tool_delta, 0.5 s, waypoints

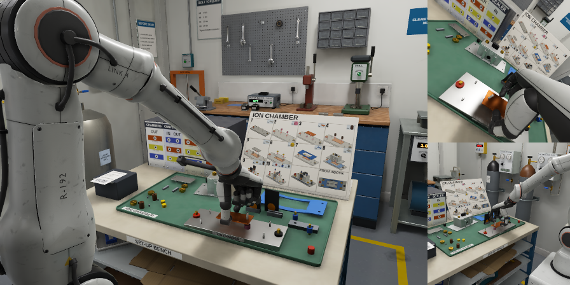R 45 449 783, 0 100 0, 44 0 90, 24, tips 24 36 155, 24 98 157, 9 64 89, -14 60 80, -31 59 73. Base. Camera 491, -1 27 96, 100 3 0

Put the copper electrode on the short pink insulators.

R500500513500500500501t500498500i500502500m500500500r500499500l501499500
